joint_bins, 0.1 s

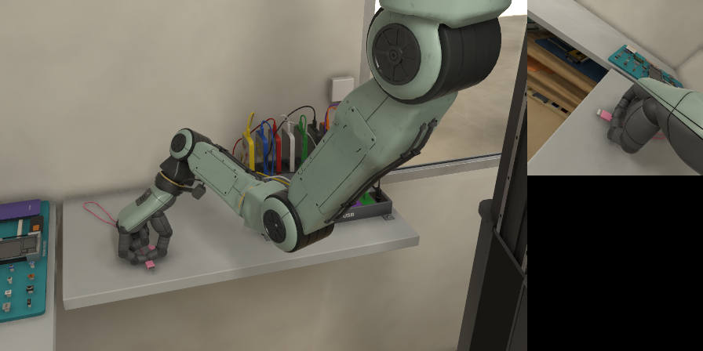R joints 55 28 68 37 -89 -68, 513 -382 847, -4 11 -99, 96 30 0, 0, tips 23 47 128, 26 61 129, 8 54 76, -14 51 68. Torso joints 701. Camera 285 672 1612, -2 -88 -47, -100 2 -1

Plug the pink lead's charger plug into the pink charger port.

128 128 132 128 125 130 0 128 128 128 128 128 128 128 128 128 128 128 128 128
